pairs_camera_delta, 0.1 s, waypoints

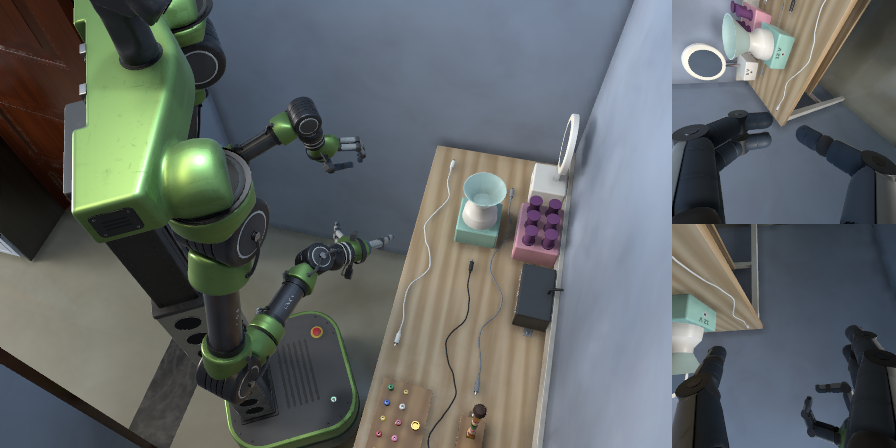R 72 25 1560, 25 -33 91, -97 -15 21, 126, tips 0 -75 146, 12 74 147, -12 74 147. L 59 -173 1588, 80 26 54, -59 51 63, 23, tips 0 20 129, 12 -19 131, -12 -19 131. Base. Camera 2318, -10 -55 -83

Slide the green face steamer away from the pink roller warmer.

R: position x=+1 y=-1 z=+1 rotation rx=+0.5 ry=-0.6 rz=+0.3 thumb thumb_x=+0 thumb_y=+0 thumb_z=+0 index index_x=+0 index_y=+0 index_z=+0 middle middle_x=+0 middle_y=+0 middle_z=+0 | L: position x=+1 y=-1 z=+1 rotation rx=-0.1 ry=-0.4 rz=+0.0 grip=+1 thumb thumb_x=+0 thumb_y=+0 thumb_z=+0 index index_x=+0 index_y=+0 index_z=+0 middle middle_x=+0 middle_y=+0 middle_z=+0 | base forward=+109 left=+52 turn_left=-9.8
